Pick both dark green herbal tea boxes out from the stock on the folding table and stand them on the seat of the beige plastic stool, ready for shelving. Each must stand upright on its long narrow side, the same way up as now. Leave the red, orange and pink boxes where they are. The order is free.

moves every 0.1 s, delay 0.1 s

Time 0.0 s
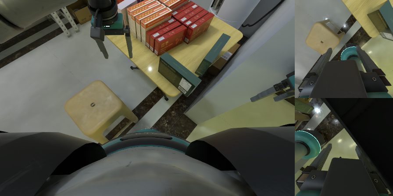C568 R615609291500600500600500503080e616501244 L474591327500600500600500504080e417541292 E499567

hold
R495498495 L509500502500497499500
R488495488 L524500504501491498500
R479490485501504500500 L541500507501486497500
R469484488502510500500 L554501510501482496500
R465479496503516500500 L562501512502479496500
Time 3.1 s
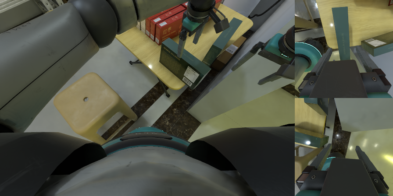C568 R586588305511599514579500439080e610488251 L541594341512599510573484567080e476540302 E499567

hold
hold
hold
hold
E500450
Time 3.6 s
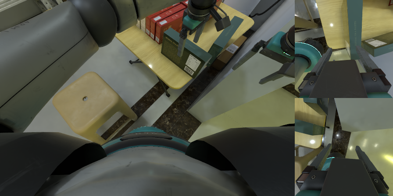C568 R586587305511599513579500439080e610489251 L541593341512599510573484567080e476541303 E499567

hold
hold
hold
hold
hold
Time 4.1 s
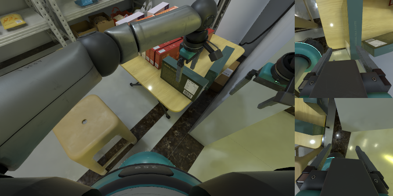C558 R586590303511599513579500439080e610492248 L541597338512599510573484567080e476544300 E499558

L500499514504499496500
L501498527508498492500
L502504532509498490500
L504512530508498491500
L506521522505499495500
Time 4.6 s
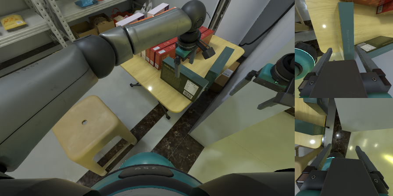C558 R586590302511599513579500439080e610492248 L542598349522595521569470566080e473546300 E499557

L508527513
L508527507
L506523505
L503513503
hold
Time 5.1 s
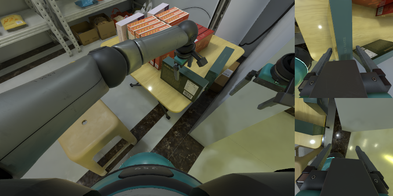C558 R586590302511599513579500439080e610492248 L545610355524594523567466566080e479550297 E499557

hold
hold
L497500497499500501460
L493499494497500503460
L492499493496500504460
L492498493496500504460
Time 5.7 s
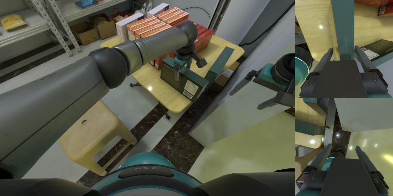C558 R586590303511599513579500439080e610492248 L544611354522595522568469566069e479550297 E499557

L492500492496500504460
L492500493497500504460
L495500496498500502490
L499499499499500500490
L500499500500500500490
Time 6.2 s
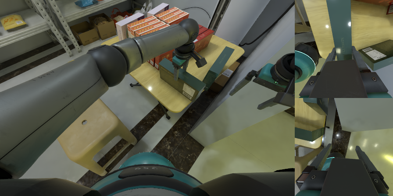C558 R586590302511599513579500439080e610492248 L540610350516597516570477568048e479549298 E499557

L500499500500500500490
hold
L500498500
L499489499
L497480498e491491506
L497476497e489488507
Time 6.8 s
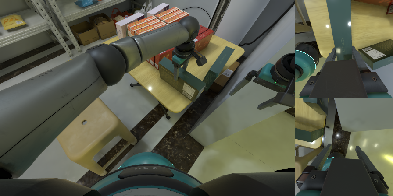C558 R586590302511599513579500439080e610492248 L540606349516597516570478568048e477548299 E499557

L497478497e492492505
L498486498e496496503
hold
hold
hold
L486498495500500500500
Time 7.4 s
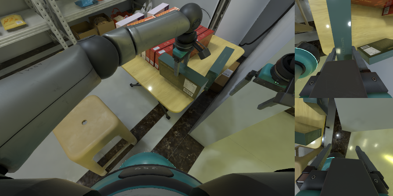C558 R586590302511599513579500439080e610492248 L539601349516597516570478568048e475546300 E499557

L470498489499499501500
L453498484498499501500
R499500501501500500500 L446498479498500502500e442509500
R495500507502500499500 L439499477498500502500e438505496
R491501514504500497500 L439499477497500502500
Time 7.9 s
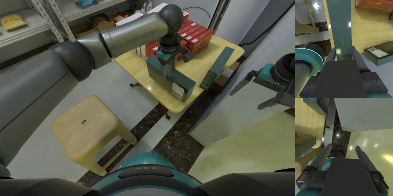C558 R586590303511598514579500439080e610492248 L521600342514598514570480569048e455550301 E499557

R487503522505500496500 L438499477497499502500
R484503528507500495500 L439499477497499502500
R483503534508501494500e481497541 L438499477497500503500
R482503538509500493500 L438499477497500503500
R486504540509500493500 L439499477
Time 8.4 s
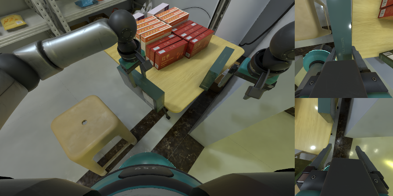C558 R579592315519595524579500439080e605492263 L489600329510599510570485570048e424551292 E499557

R491505542510500493500e482509534 L439499477498499502500
R498505543511500493500e488515527 L439500478497500502500
R506505543510500493500e489514523 L439501478497500503500
R513504541509499493500 L439500477498499503500
R518504540509499493500 L439500477498499502500
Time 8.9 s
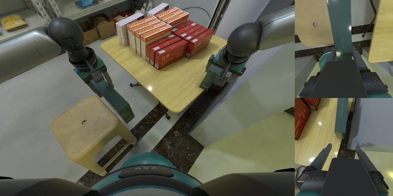C558 R575594338531587540579500439080e594497281 L456600317506600506570491571048e400547272 E499557

R522504538509500493500 L438501477497499502500
R524503536509500494500 L439502478498500503500
R524503532508500495500 L439503477498500503500
R521503527506500495500 L441506478498499502500
R515502521505499496500 L447519481498499502500
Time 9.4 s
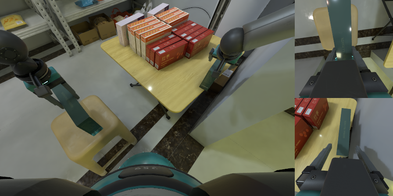C558 R586597358540575552579500439080e591504288 L424601304503600503570496571048e386535246 E499557

R510501515504499497500 L457533484498500502500
R505500507 L475544490498500502500
L491546496
L500537499
L501523500
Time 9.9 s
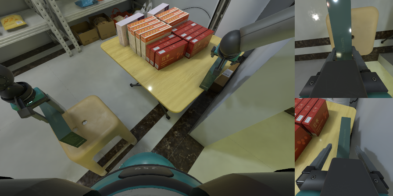C558 R591597365543571556580500440080e590507290 L406620297500600500569500572048e385533239 E499557

L501514500
L501509500
L500505500
hold
hold
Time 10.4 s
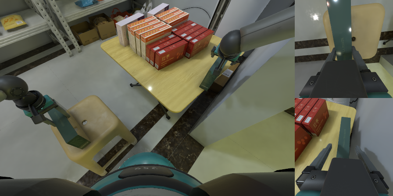C558 R591597364543571557580500439080e590507290 L406628297500600500569500572048e386537241 E499557

L501501499500500500532
hold
hold
hold
hold
